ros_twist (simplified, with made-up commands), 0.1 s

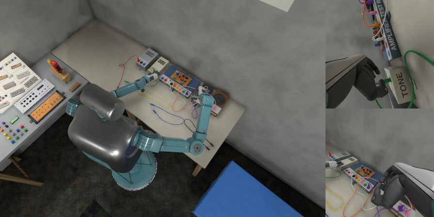R 521 -347 264, -1 50 -87, 100 1 0, 10, tips 18 29 107, 18 65 108, 7 44 74. L 680 59 84, 77 40 -49, -53 83 -16, 9, tips 17 -30 106, 18 -65 108, 6 -43 74. Base. Camera -206 -509 1527, 38 22 -90, 44 -90 -3

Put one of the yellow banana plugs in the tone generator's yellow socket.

right_twist: {linear: {x: 0.000, y: 0.000, z: 0.000}, angular: {x: 0.00, y: 0.00, z: 0.00}}
right_gripper: {position: 0.010}
right_thumb: {thumb_x: 0.000, thumb_y: 0.000, thumb_z: 0.000}
right_index: {index_x: 0.000, index_y: 0.000, index_z: 0.000}
right_middle: {middle_x: 0.000, middle_y: 0.000, middle_z: 0.000}
left_twist: {linear: {x: -0.005, y: -0.003, z: 0.002}, angular: {x: 0.00, y: 0.00, z: 0.00}}
left_gripper: {position: 0.009}
left_thumb: {thumb_x: 0.000, thumb_y: 0.000, thumb_z: 0.000}
left_index: {index_x: 0.000, index_y: 0.000, index_z: 0.000}
left_middle: {middle_x: 0.000, middle_y: 0.000, middle_z: 0.000}
cmd_vel: {linear: {x: 0.000, y: 0.000}, angular: {z: 0.00}}
